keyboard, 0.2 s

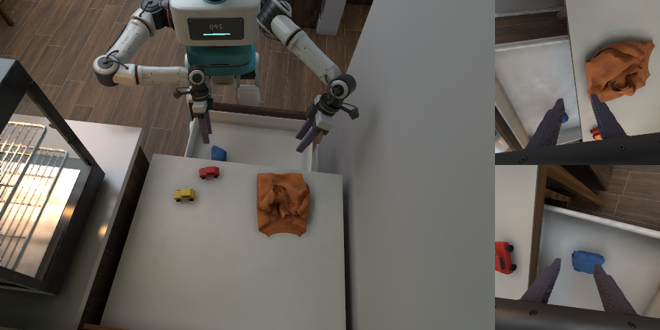R -147 1101 763, 9 91 -40, 4 39 92, 63. L 198 949 633, -35 93 -14, -8 -17 -98, 50. Base. Camera 1829, 1 87 50, 100 -1 0

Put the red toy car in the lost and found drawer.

R> d5 r25 s5 i5 q1
